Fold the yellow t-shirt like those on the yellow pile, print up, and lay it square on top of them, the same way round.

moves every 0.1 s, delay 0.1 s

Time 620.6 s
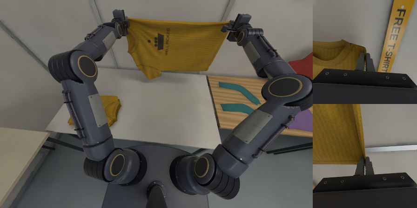C556 R613561434511509599501400509004e597560297 L457561452512509599501400509004e441550316 E506556

hold
hold
L500498498
hold
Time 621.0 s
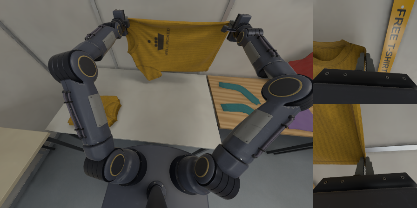C556 R613561434511509599501400509004e597560297 L457561452512509599501400509004e441550316 E506556

L499499498
hold
hold
hold
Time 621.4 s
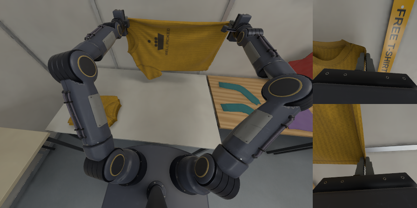C556 R613561434511509599501400509004e597560297 L457561452512509599501400509004e441550316 E506556

hold
hold
hold
hold
hold
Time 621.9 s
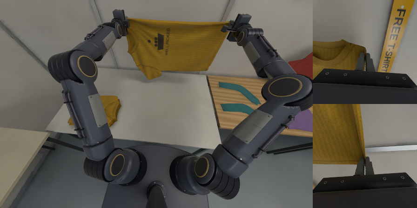C556 R613561434511509599501400509004e597560297 L457561452512509599501400509004e441550316 E506556

hold
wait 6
R500499497 L499499498
R500501496 L498501497
R500503495499500500500 L498504495499499500500
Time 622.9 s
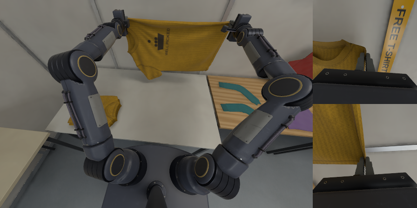C556 R613561434511509599501400509004e597560297 L457561452512509599501400509004e441550315 E506556

R499506494498500500500 L498507493498499500500
R499510492497500500500 L499509491497500500500
R498514489497500500500 L498513489497500500500
R499516486496500500500 L497517486496500500500
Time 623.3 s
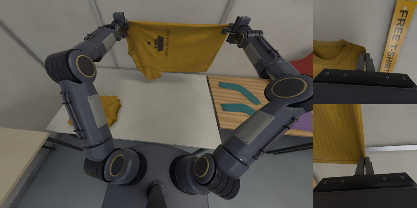C556 R612564432511512599501401512004e597558295 L457564450511512599501401512004e441548314 E506556

R499519483494500500500 L498519483494500500500
R498522480493500501500 L498522480493500501500
R497523478492500501500 L497523478492500501500
R497524477491500501500 L496524477491500501500
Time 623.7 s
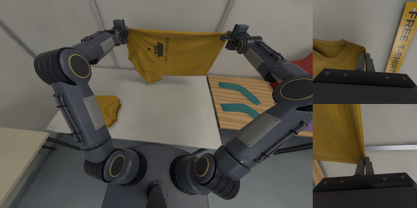C556 R612573425511520597502402520004e597554290 L456573443511520597502402520004e441545309 E506556

R497524475491501501500 L497524476491500501500
R497524475491500501500 L497524475492500501500
R497523474491500501500 L497524473491500501500
R497523473490500501500 L497523473490499501500
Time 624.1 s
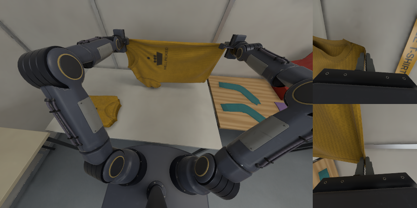C556 R610584415511533594504406533004e597549283 L455584433511533594504405532004e440541303 E506556

R497523473490500501500 L497522474491499501500
R497523473491500500500 L497523473491500501500
R497523473491500500500 L496523473491500501500
R497521474491500501500 L497522473491500500500
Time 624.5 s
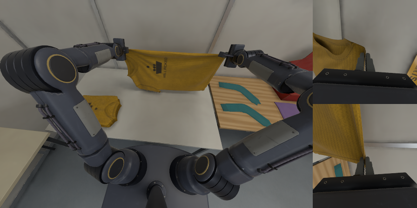C556 R609595404510546588505411545004e596546277 L453594422510546588505411545004e440538297 E506556

R497522474491500501500 L497522473491500500500
R497522473491500501500 L497523473491500501500
R497522473492500501500 L497523473491500501500
R497523473492500501500 L497523473492500501500
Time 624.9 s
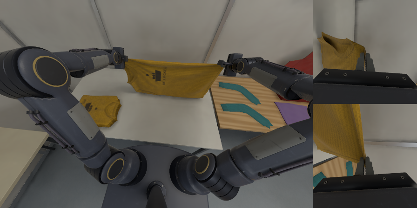C556 R608604393510557582507418557004e596544271 L452604411509557582506418557004e439536293 E506556

R497524473492500501500 L497523473492500501500
R497523474492500501500 L497524474492500501500
R498525474492500500500 L497525474492500501500
R498523475493500500500 L497523475493500501500e503498497
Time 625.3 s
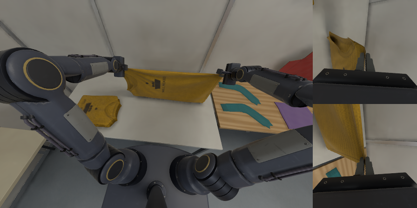C556 R606615382508566574508425566004e595542267 L451615399508567574507426566004e438535289 E506556

R497523475493500501500 L498523475493500500500e503498497
R497524473492500501500 L497524473493500500500
R497524474493500501500 L497524474493500501500
R497523475493500500500 L497524475493500501500
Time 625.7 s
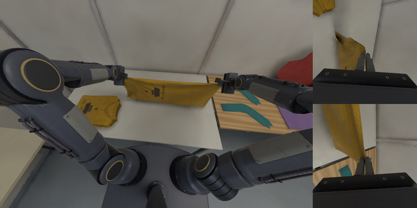C556 R605626371508574567509433574004e595541265 L450626389508574567508433574004e439534288 E506556

R498524474493500500500 L497524474493500501500
R497523474493500501500 L497524474493500501500
R498523474494500501500 L497523474494500501500
R498523475494500500500 L497524474494500500500
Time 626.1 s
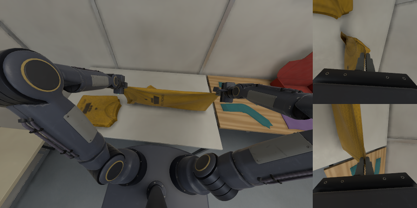C556 R604637360507581559509441580003e595541264 L449637378507581559509441580004e439534288 E506556

R497524475494500500500 L497524474494500500500
R496524474493500501500 L497524474494500501500
R497524474494500501500 L497524474494500501500
R498524474495500500500 L498524474494500500500
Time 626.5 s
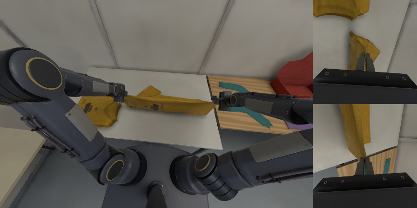C556 R603648349506586551510449585003e595541264 L447647367506586551510448585004e439535289 E506556

R497524474495500500500 L497524473494500500500
R497524474494500501500 L497524474495500501500
R497523474495500501500 L497524474495500501500
R498524474495500500500 L497524474495500501500
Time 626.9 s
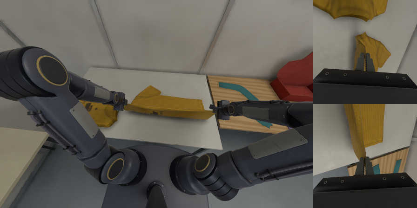C556 R602658339505590544510455589003e596542267 L446658356505590544510456589004e439536294 E506556

R497524474495500500500 L497524474496500500500
R497524474496500500500 L498524474496500500500
R497524475496500500500 L497524474496500500500
R497524474496501500500 L497524474496500501500
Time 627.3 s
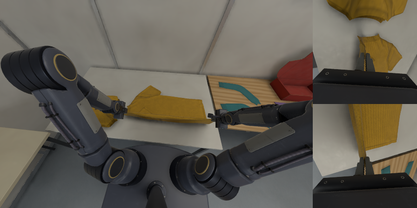C556 R600669328504592538510461592003e595543274 L445669345505592538510462592004e439540301 E506556

R497524474496501500500 L497524474496500501500
R498524473496500500500 L497524473496500500500
R498524473496500500500 L497524473497500500500
R498522474497500500500 L497522474497500500500e496522526
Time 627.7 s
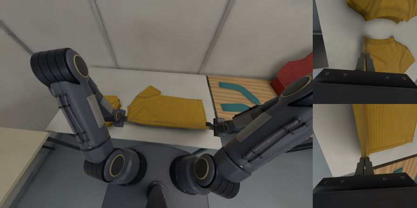C556 R599680316504594533511467594003e592547286 L444680334504595532511467594004e439546311 E506556

R497521473497500500500 L497522473497500500500e495524525
R497519475497500500500e502520524 L498519475497500500500e496525523
R497517477497500500500e504520521 L498516477e497524521
R498514481e505519517 L498514481499500501500e497522518
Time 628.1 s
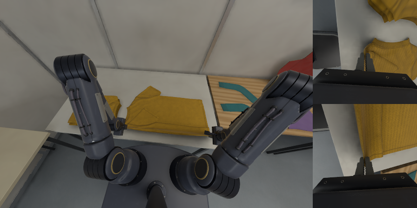C556 R598689306504596529511471595003e593556297 L443689323504596528511472595004e438557322 E506556

R499512483499500500500e505517513 L498512483498500501500e498520515
R499508487e504513509 L498509487e498515511
R499505490499500501500e503509506 L498506490e498512508
R499503493e502506504 L499503493e499507505
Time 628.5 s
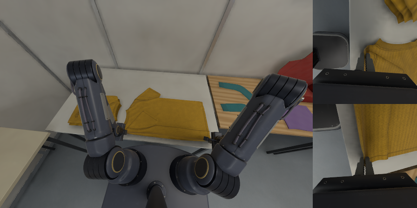C556 R597695299504596527511473596003e595563303 L442695316503596526511473596004e437565329 E506556

R499502496e501504503 L499502496e500503503
Re500502501
hold
L500499499499500500500
